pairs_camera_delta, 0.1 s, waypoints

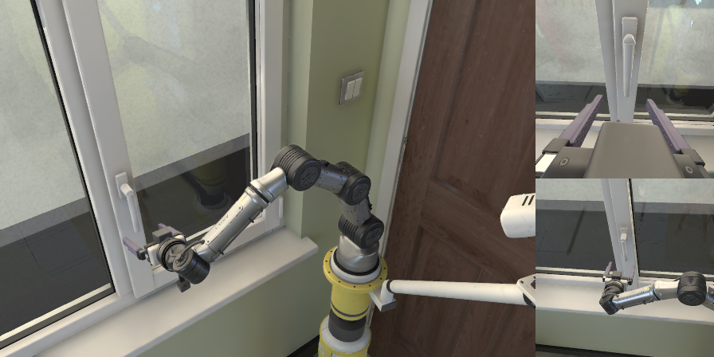R -291 133 1193, -58 -17 80, 80 -31 52, 80. Camera 1908, 0 -80 -60

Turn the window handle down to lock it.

position x=+13 y=+4 z=-18 rotation rx=-0.1 ry=-0.2 rz=-0.2
